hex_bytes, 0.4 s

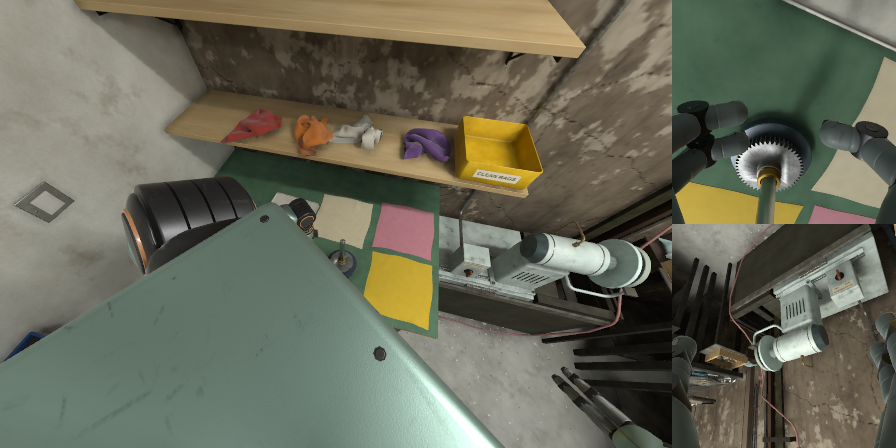R 491 527 -73, 42 82 38, -66 -1 75, 126, tips 0 -75 146, 12 74 147, -12 74 147. L -105 785 389, 0 100 0, 2 0 100, 46, tips 0 32 129, 12 -31 131, -12 -31 131. Base. Head 49 57. Camera 1689, 0 84 54, 100 0 0

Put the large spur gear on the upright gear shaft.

800800800800800800000800800800800800800800800800B6588F97480B80377FA1C800800800800800800800800800800800800800800
